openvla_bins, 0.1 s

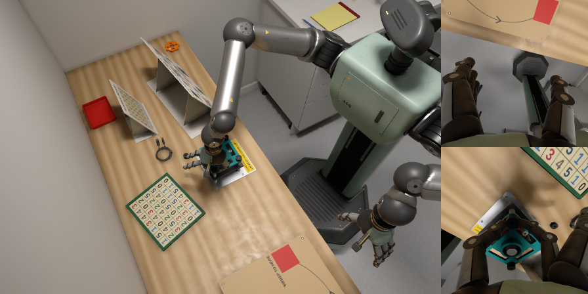R -27 80 1239, -1 50 87, -98 -16 8, 19, tips 0 -23 145, 23 103 128, 0 14 147, -23 103 128. L 403 257 930, 4 51 86, -60 -67 43, 126, tips 0 76 145, 23 -74 147, 0 -74 147, -23 -74 147. Base. Camera 1222, -4 -51 -86

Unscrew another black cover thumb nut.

128 128 128 128 128 128 8 128 127 130 128 128 128 128 133 130 128 128 128 128 128 128 128 128 128 255 128 128 128 128 128 128 128 128 128 128 128 128 128 128 128
